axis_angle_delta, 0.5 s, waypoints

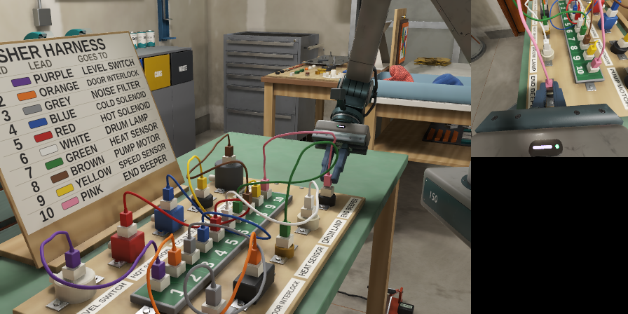R 392 -78 69, 39 63 -67, 85 -53 0, 13. Base. Camera 672 871 417, -9 -95 -30, -100 9 0

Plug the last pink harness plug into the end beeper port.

position: 0.1 0.3 -1.3; rotation: -0.86 0.51 0.00 1.1; gripper: 0.0
base: 0.0 0.0 0.0
